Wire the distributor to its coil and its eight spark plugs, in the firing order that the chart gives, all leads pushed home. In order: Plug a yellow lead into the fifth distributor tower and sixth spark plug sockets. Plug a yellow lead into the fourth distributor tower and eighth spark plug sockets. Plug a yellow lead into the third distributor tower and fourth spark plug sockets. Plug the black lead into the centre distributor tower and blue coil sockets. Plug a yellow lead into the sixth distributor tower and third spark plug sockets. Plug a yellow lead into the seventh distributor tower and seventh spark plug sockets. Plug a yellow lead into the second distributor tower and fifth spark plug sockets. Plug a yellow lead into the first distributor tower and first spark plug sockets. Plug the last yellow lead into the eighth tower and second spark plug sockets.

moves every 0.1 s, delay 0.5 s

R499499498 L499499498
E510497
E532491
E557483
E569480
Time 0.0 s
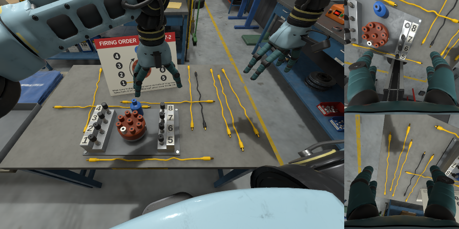C554 R583565344500600500405500470112t519434631i519566631m481566631r481434631e616520275 L493569329500600500595500530112t519566631i519434631m481434631r481566631e434526281 E482554

L499500499 E558483
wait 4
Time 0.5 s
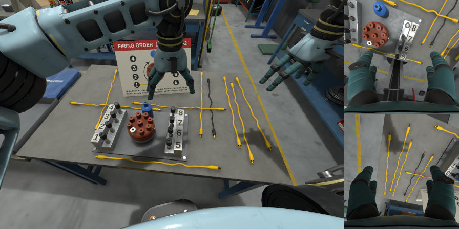C552 R598566331500600500401500484112t519434631i519566631m481566631r481434631e621521258 L507569329500600500599500516112t519566631i519434631m481434631r481566631e442527290 E491551

hold
hold
hold
R501508503502501503500t500512500i500488500m500488500r500512500 L495504505497497494500t500488500i500512500m500512500r500488500
R504518507503503506500 L491510512493493488500
R506529512505505510500t500511500i500489500m500489500r500511500 L487518521488488481500t500489500i500511500m500511500r500489500
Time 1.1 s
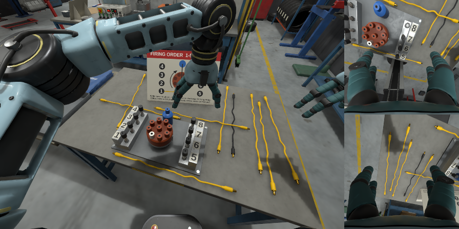C549 R613567313500600500400500500112t519434631i519566631m481566631r481434631e624522238 L523571327500600500600500500112t519566631i519434631m481434631r481566631e452528299 E500549

R507536515506506513500t500510499i500490499m500490499r500510499 L484523526486484477500t500489499i500510499m500510499r500490499
R506539515508507514500t500511500i500490500m500490500r500510500 L482526527485482475500t500489500i500511500m500511500r500489500
R505539514509507514500t500511500i500489500m500489500r500511500 L481526525485480474500t500489500i500511500m500511500r500489500
R502538513510507514500t500512500i500489500m500489500r500511500 L481526523486480474500t500488500i500512500m500512500r500488500
R500537512511507514500t500511500i500489500m500489500r500511500 L481524521487479475500t500488500i500511500m500511500r500488500
R498535511512508514500t500512500i500489500m500489500r500511500 L482522520488478475500t500488500i500511500m500511500r500489500
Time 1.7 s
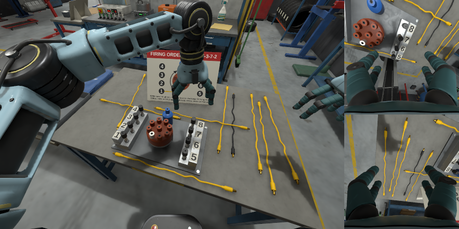C549 R615574317491600504400491504091t519446631i519554632m481554632r481446632e626526239 L520575332515598491598485510092t519554631i519446631m481446631r481554631e446533301 E500549

R496533511512509514500t500512500i500489500m500489500r500511500 L484519519488477475500t500488500i500512500m500512500r500488500
R495531512513509513500t500505500i500488500m500488500r500512500 L485516518489476475500t500495500i500512500m500512500r500488500
R493529513513510513500t500505500i500495500m500495500r500505500 L486512517489476475500t500495500i500505500m500505500r500495500
R490525513514510513500t500503500i500494500m500494500r500506500 L487507517489476476500t500497500i500506500m500506500r500495500
R488523513514511513500t500505499i500495499m500495499r500505499 L487503516489475476500t500493499i500509498m500509498r500492498
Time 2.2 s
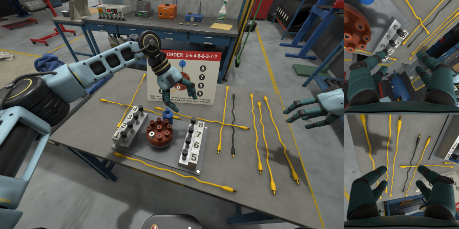C549 R616591324470594519406468511059t519464631i519539631m481539631r481461631e630539236 L514586342555581481578456544058t519536631i519461631m481461631r481538631e429550301 E500549

R486519514513512512500t500511497i500484496m500484496r500516496 L488498516490475476500t500499500i500502500m500502500r500498500
R485517515513512512500t500501500i500498500m500498500r500502500 L487495516490475477500i500501500m500501500r500499500
R484514515512513511500 L487492517489475477500
R485513516512513511500t500495501 L486490518488475477500i500499500m500499500
R484511516510514511500 L485488519488474477500
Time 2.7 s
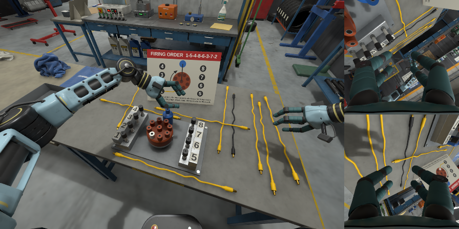C549 R613605331456580542417446515038t519474631i519528632m481528632r481472632e630539234 L509591351585552496537445575037t519526631i519473631m481473631r481527631e415565295 E500549

R484509516509514510500t500499500 L484487519488474478500
R483508516508515509500i500501500m500501500r500499500 L482487519487474478500
R483507516506515509500 L481488519486475479500
R483507516505515508500 L478490519486474479500
R483507516503515508500 L477492519485474480500
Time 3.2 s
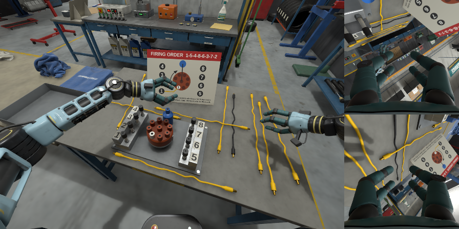C549 R607612339453562563431430518032t519476631i519524631m481524631r481476631e631544234 L504588360594522525487455588034t519525631i519475631m481475631r481525631e406575286 E500549

R483508515501515507500 L476495518484474481500
R482508515499514506500 L475497517483475482500
R483507514498514505500 L473500517482475482500
R482508514497514505500 L471504516481474483500
R481508513495513504500 L470508514481474484500
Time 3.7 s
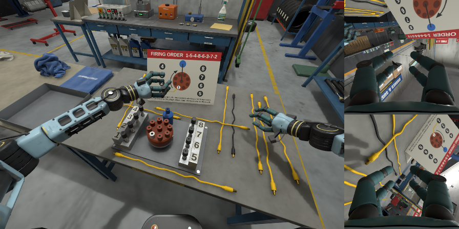C549 R600615347462549578447419524033t519475631i519525631m481525631r481475631e631550237 L495582370581503558443485581034t519525631i519475631m481475631r481525631e402580280 E500549

R481509512493512504500 L470511511480474486500
R481509512491511503500 L470513509479475487500
R480509511490511502500 L471515507478475487500
R479508511488510501500 L471517505478475488500
R479507510487509500500 L471517503477474488500
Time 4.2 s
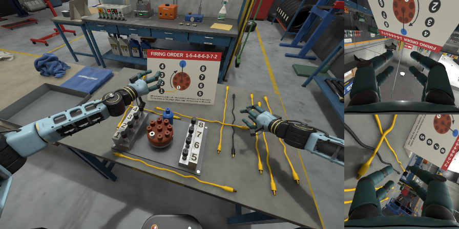C549 R593619354475548584461415536034t519475631i519525631m481525631r481475631e630558243 L483582379553504584417524551034t519525631i519475631m481475631r481525631e398574280 E500549

R479506510486508500500 L471517500477475489500
R480504510485508500500 L472516498476475490500
R481502509484508499500 L473515496476475490500
R481500508483508499500 L474514494475475490500
R482498508482507499500 L476513492475476490500
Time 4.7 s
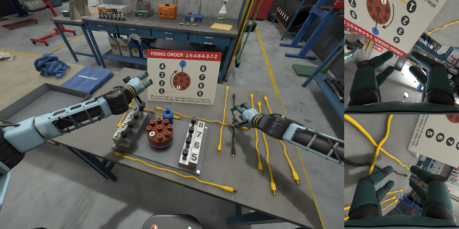C549 R586623359486557581471420552034t519475631i519525631m481525631r481475631e628564252 L471589383524523594413549511034t519525631i519475631m481475631r481525631e399570282 E500549

R482495507481507499500 L477510491475477489500
R483492506481507499500 L479508490475477489500
R484489504480508500500 L480508489474478488500
R484486502480508500500 L482507487474479487500
R484484501479508501500 L485506486474480486500
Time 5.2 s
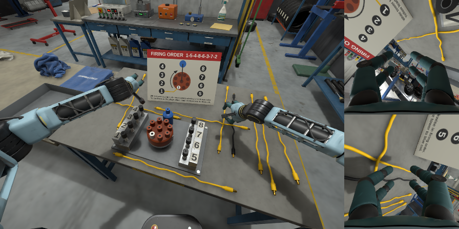C549 R577626364496577564479437575034t519475631i519525631m481525631r481475631e621569264 L456598382493558581430556455034t519525631i519475631m481475631r481525631e402568286 E500549

R484482498479508502500 L488506484474481485500
R485481496479509503500 L491507483474482485500
R486482494481508503500 L495506484476485486500
R489484494484506503500 L498505486481489488500
R493490495490504502500 L500503490488494493500
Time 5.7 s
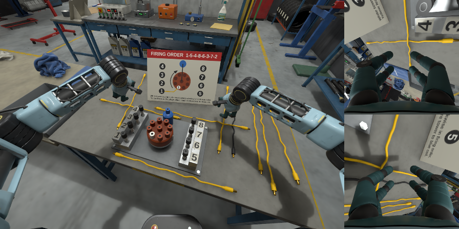C549 R571623366501591541488459590034t519475631i519525631m481525631r481475631e611569278 L448603377484584552458542420034t519525631i519475631m481475631r481525631e407566290 E500549

R497495497 L500501495495497497500
hold
hold
L500499498500500500500
hold
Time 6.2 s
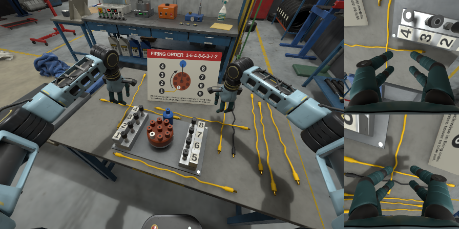C549 R564615364500600510501490600034t519475631i519525631m481525631r481475631e600566289 L444607369496599512488512401034t519525631i519475631m481475631r481525631e414565293 E500549

hold
R500499498
L499499497
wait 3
L500500499
hold
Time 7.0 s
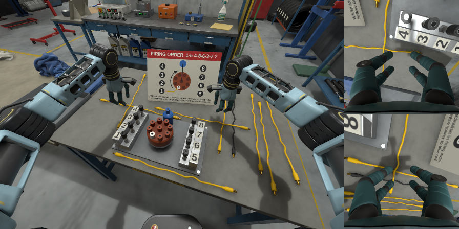C549 R564615364500600508502492600034t519475631i519525631m481525631r481475631e598565290 L444607369497600510490509401034t519525631i519475631m481475631r481525631e414565294 E500549

B501501495
B505504482
B510507464
B514510449
B516512440
B517512437
B516511442
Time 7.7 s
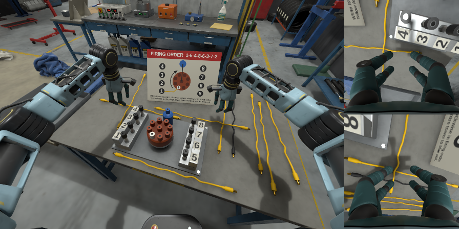C549 R564615364500600508502492600034t519475631i519525631m481525631r481475631e599565291 L444607368497599510490509401034t519525631i519475631m481475631r481525631e414565294 E500549

B512509453
B507506470
hold
hold
hold
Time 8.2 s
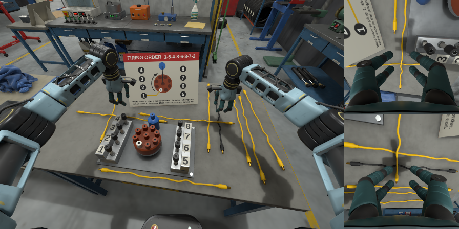C549 R564615364500600508502492600034t519475631i519525631m481525631r481475631e599565290 L444607368498600510490509401034t519525631i519475631m481475631r481525631e414565294 E500549

hold
hold
R499501502499500500500 L505506500499499499500
R498502504498500500500 L511512499498498499500
R496502507496501500500 L518520497494497498500
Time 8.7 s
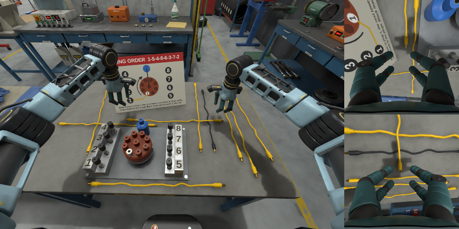C549 R564615363500600508502492600034t519475631i519525631m481525631r481475631e599565290 L444607368497600510490509401034t519525631i519475631m481475631r481525631e414565293 E500549

R495505508494501500500 L522526496492497498500
R495516506494501500500 L517535497493498498500
R496529502 L510540498
R498534499 L503538498499499500500
R499531498 L500531498
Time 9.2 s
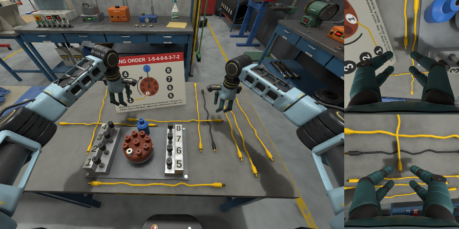C549 R564615364500600507502493600034t519475631i519525631m481525631r481475631e597565291 L445608368498600509491509401034t519525631i519475631m481475631r481525631e415566294 E500549

R499519498 L500519498
R500509499 L500509498
hold
hold
hold
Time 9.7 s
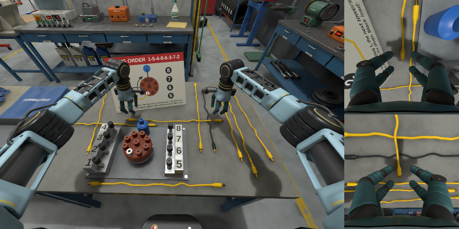C549 R562624367499600499503501600034t519475631i519525631m481525631r481475631e589567294 L452624367500600500494500400034t519525631i519475631m481475631r481525631e423571296 E500549

hold
hold
R500498498 L500499499
hold
L501499499
hold
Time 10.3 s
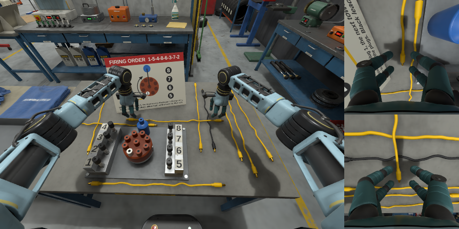C549 R562629367500600500503500600034t519475631i519525631m481525631r481475631e588569294 L452629368500600500495500400034t519525631i519475631m481475631r481525631e424573296 E500549

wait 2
R501511493500498500500t500505500i500494500m500494500r500506500 L503511496500501500500t500495500i500505500m500505500r500495500
R503523488500496501500 L506523494
R503530488500496501500 L506531494t500495500i500505500r500495500
R502529493t500503499i500494498m500494498r500506498 L504529496t500497499i500504499m500504499r500495499
R501523497t500509497i500486495m500486495r500514495 L501523497t500490496i500514495m500514495r500486495
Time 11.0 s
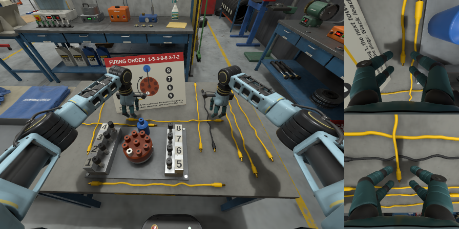C549 R562629367500600500503500600034t519475631i519525631m481525631r481475631e589569294 L452629368500600500495500400034t519525631i519475631m481475631r481525631e424573296 E500549

R500517499t500501500i500499500m500499500r500501500 L500517498t500496499i500505499m500505499r500495499
R499510499i500503501m500503501r500497501 L499511498t500493498i500511497m500511497r500489497
R499505498t500496502m500507503 Lt500505502i500494502m500494502r500507502
Rm500506502r500495502 L500504498m500492503r500508503
R500501499m500502501r500498501 Li500492503m500491503r500510503
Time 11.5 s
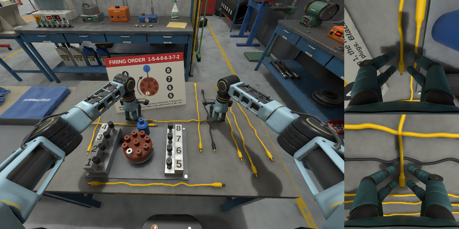C549 R563639364499600500499500600021t519481630i519518631m481518631r481482631e590573292 L454639367499600500494500400022t519519631i519481631m481480631r481519631e426576295 E500549

Rm500501500r500499500 Lr500506502
Rt500504500i500496500m500495500r500506500 Lt500497501i500503501m500503501r500497501
hold
Rt500504500i500496500m500494500 Lt500496500i500505500m500505500r500495500
Rt500505500i500496500m500495500r500505500 Lt500495500i500505500m500506500r500494500
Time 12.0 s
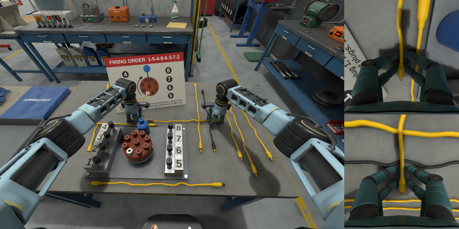C549 R562643364499600500499500600020t519482631i519518631m481519631r481481631e589575293 L454643367499600500494500400018t519518630i519484630m481482630r481517630e427578295 E500549

Rt500500501i500499500m500498499r500502499 Lt500495498i500507497m500508497r500492497
R500501499t500505498i500491497m500489496r500511496 Lt500486494i500520490m500522490r500479490
Rt500511494i500481491m500478489r500522489 Lt500480489i500530482m500532481r500468481
Rt500517491i500475486m500472484r500529484 Lt500482491i500527484m500531483r500470483
Rt500516492i500477487m500471484r500529484 Lt500481490i500528483m500532481r500468481
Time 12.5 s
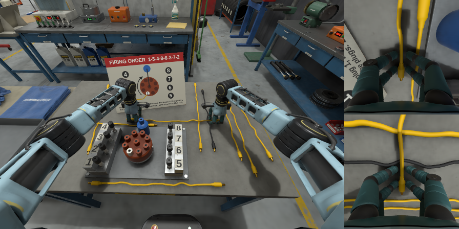C549 R563642364499600500499500600013t519486631i519515631m481515631r481486631e589575293 L454643367500600500494500400013t519515631i519486631m481484631r481516631e427578295 E500549

Rt500518491i500474484m500469482r500532481 Li500528482
R500499499t500519490i500472483m500467480r500534479 L500499499
R500496499 L499496499i500528483
R500491499 L499491499
R500483499 L499483498
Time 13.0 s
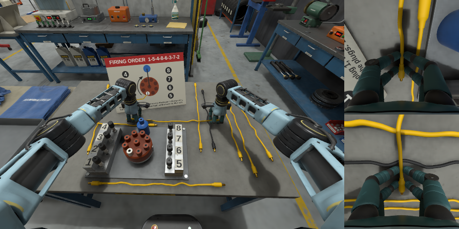C549 R563643364499600500499500600003t519490629i519509629m481513630r481487631e589575293 L454643367499600500494500400003t519511630i519491629m481487630r481513630e428578295 E500549

R500477498i500473483r500533480 L500478498
R500482498 L500482498
R500490498 L500490498m500531482r500469482
hold
hold
hold
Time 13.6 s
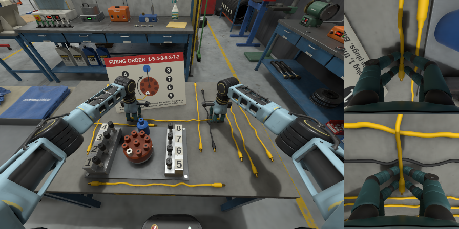C549 R563640364499600500499500600003t519490629i519509629m481513630r481488631e590575292 L454640366500600500494500400003t519511630i519491629m481487630r481512630e426577294 E500549

hold
R498488498500500502500m500468481e501493502 L499487499500499499500
R494478497500501504500 L498474500500498497500e495488503
R484468496500502507500 L497459501500497493500
R474466493500503509500 L495452501500495489500
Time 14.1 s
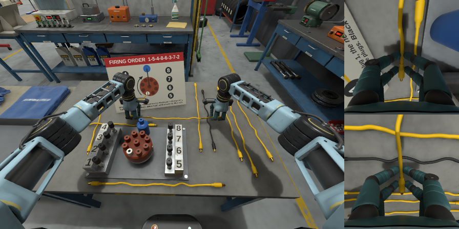C549 R563636364499600500499500600003t519490629i519509629m481513630r481488631e591573292 L454636366500600500494500400003t519511630i519491629m481487630r481512630e425576295 E500549

R464469491500504512500 L493451501500494486500
R458474490500505513500 L491454501500493484500
R456480489500506514500r500532480 L490460501500493483500
R458484489501505514500 L490466500501492483500
R465488489501505513500 L491474499501493485500
R473491491501504511500 L493481497501494488500
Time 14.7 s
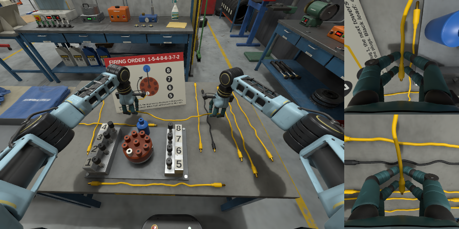C549 R559628363493600500501500600003t519490629i519509629m481513630r481488631e593570292 L453627367505600500496500400003t519511630i519491629m481487630r481512630e421572295 E500549

R484494494 L496489497
L498495498500498497500i500527483
R499499498
R501500498500500501500
hold
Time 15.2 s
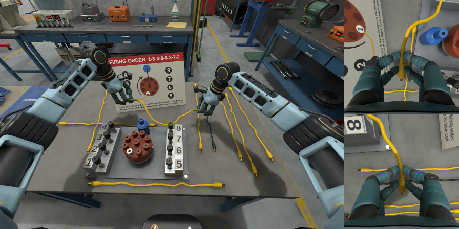C549 R541618359474597502508500600003t519490629i519509629m481513631r481488631e593572291 L450608368528596503507501400003t519511630i519491629m481487630r481512630e414569293 E500549

hold
R500499499
hold
B495497494
B483492481
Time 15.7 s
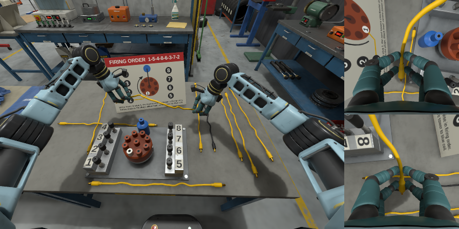C549 R535617358467594504511500599003t519490629i519509629m481513631r481488631e594573291 L449605368536593504512500401003t519511630i519491629m481487630r481512630e412569292 E500549

B468486465
B457482453
B452480447
B454480450
B462483459
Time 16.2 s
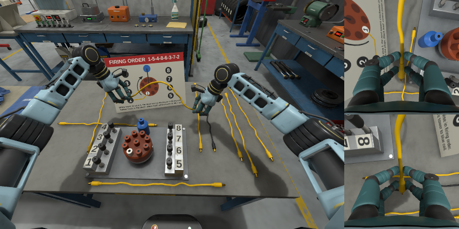C549 R536617358467594504511500599003t519490629i519509629m481513631r481488631e595573290 L449605368536593504512500401003t519511630i519491629m481487630r481512630e413569291 E500549

B476489473
L495503504500500499500
hold
L497502502
hold
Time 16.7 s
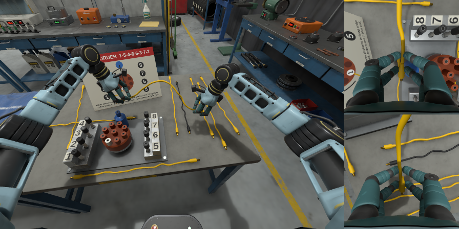C549 R535616358466594504511499599003t519490629i519509629m481513631r481488631e593573292 L448604368536593505512501401003t519511630i519491629m481487630r481512630e410569293 E500549

hold
hold
hold
hold
hold
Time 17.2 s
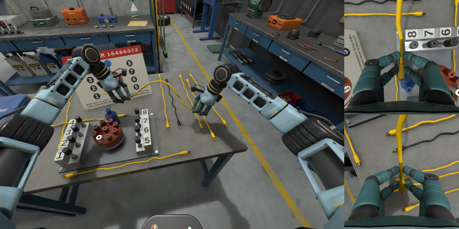C549 R535617358467594503511500599003t519490629i519509629m481513631r481488631e593573291 L448605368537593504512500401003t519511630i519491629m481487630r481512630e413569292 E500549

hold
hold
hold
hold
hold
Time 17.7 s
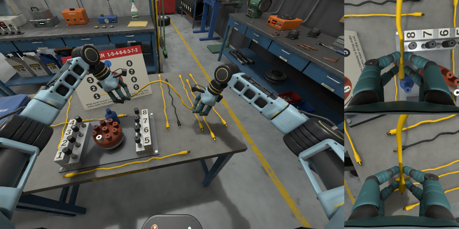C549 R535617358467594504511500599003t519490629i519509629m481513631r481488631e594573291 L449605368536593505512500401004t519511630i519491629m481487630r481512630e412569292 E500549

R489497499500501503500 L496495499500497496500
R479493498501503507500 L491490499501494491500
R471489493501504511500 L487486495502491486500
R469487489502505513500 L486485491503490483500
R470486486503505515500 L486486488504489482500
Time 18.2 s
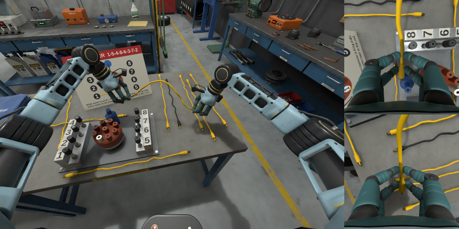C549 R535616358467594504511500599003t519490629i519509629m481513631r481488631e594573291 L449604368537593505512500401004t519511630i519491629m481487630r481512630e412569292 E500549

R473485485503506516500 L487488486505488482500
R475486485503506516500 L487491485506487483500
R475486486503506516500 L487494484506487483500
R475486486503506515500 L488496484506487483500
R474486485504505516500 L489497485507487483500
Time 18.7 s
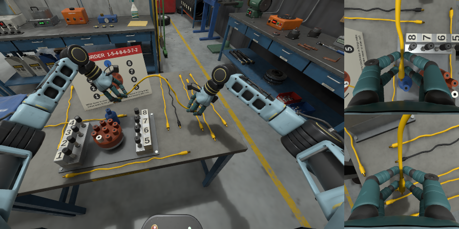C549 R527614356457590506515500599003t519490629i519509629m481513631r481488631e593575290 L445601367549587510521500402004t519511630i519491629m481487630r481512630e407571287 E500549

R473486485504505516500 L490498486508487484500
R472487485505506517500 L491499486508487485500
R470487485505506517500e501514490 L492500486509487485500
R469488485505506517500 L493500486509487485500e487505459
R469488484506505517500 L494499485510487486500
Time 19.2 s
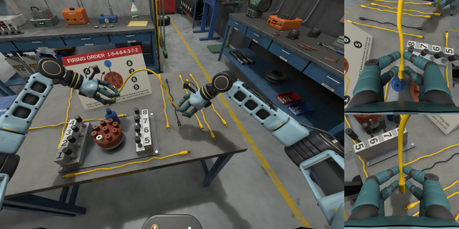C549 R515608352440579515524500597003t519490629i519509629m481513631r481488631e597581285 L440597362564572527538500407004t519511630i519491629m481487630r481512630e395578272 E500549

R469489484506505516500 L494499484510487488500
R472490484506505515500 L495498483509487489500
R474490484505505514500 L496497482508488490500
R476490484506505514500 L496496481508488492500
R477490483506505514500 L496496478509487492500
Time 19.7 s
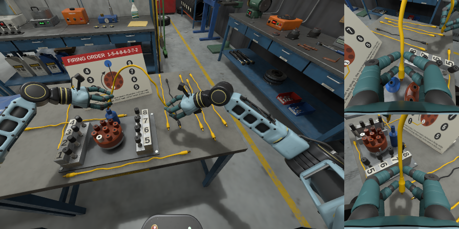C549 R501601346424559527533500594003t518490629i519509629m481513631r481488631e598587281 L436595357571548550558500418004t519511630i519491629m481487630r481512630e387582254 E500549

R475490481507506515500 L496495475510485493500
R472492480508506515500 L496496472510484492500
R466499482508507516500 L499501476511483493500
R463508487508507515500 L502509483511483493500
R465517496506506512500 L506517497509487495500
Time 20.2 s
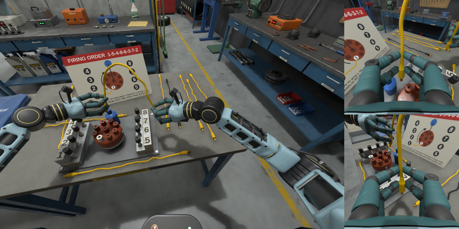C549 R488596340415538537540500591003t518490629i519509629m481513631r481488631e595595276 L433594350566529569573499431004t518511630i519491629m481487630r481512630e385585236 E500549

R471522502505504508500 L509521508506492497500
R482517504 L508516510
R492510502
L503501500
hold
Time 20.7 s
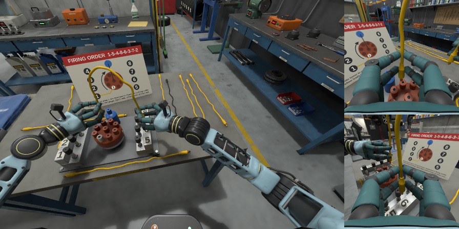C549 R474594333413513548549501587003t518490629i519509629m481513631r481488631e583609267 L431594341549510587587499451004t518511630i519491629m481487630r481512630e393593218 E500549

hold
R501499500
hold
hold
L502499499
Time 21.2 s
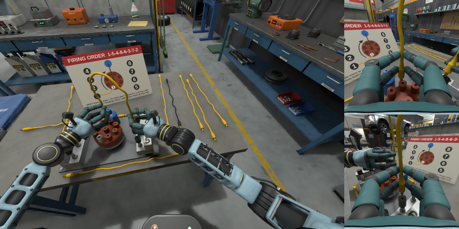C549 R466600334415505552552501586003t518490629i519509629m481513631r481488631e575613262 L433600343543504590590499457004t518511630i519491629m481487630r481512630e400600217 E500549

hold
hold
hold
hold
hold
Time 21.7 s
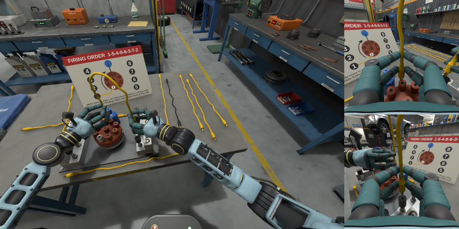C549 R466600334415505552552500586003t518490629i519509629m481513631r481488631e574613262 L433600343543504590590499457004t518511630i519491629m481487630r481512630e399600218 E500549

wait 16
R503502498 L502502498
R504505497500500499500 L503505497
R504507497 L503507497
R503507498 L502507498
R502507499 L501507499
R501507499 L501507499
R501505499
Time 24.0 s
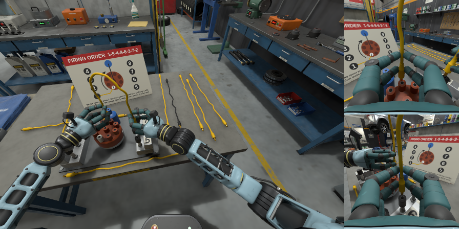C549 R466600334415505552552500586003t518490629i519509629m481513631r481488631e575613262 L434600343543504590590499457004t518511630i519491629m481487630r481512630e399600218 E500549

hold
hold
hold
hold
hold
